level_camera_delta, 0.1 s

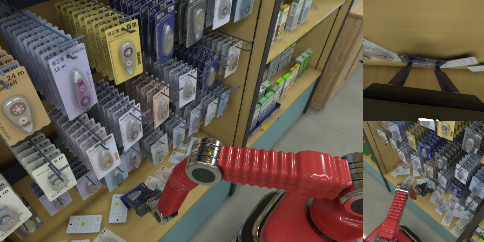R -234 1156 669, -59 54 60, -74 -8 -66, 78. Camera 1188, -1 71 71, 100 1 0

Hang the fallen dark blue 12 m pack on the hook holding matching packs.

R505472495500500500498
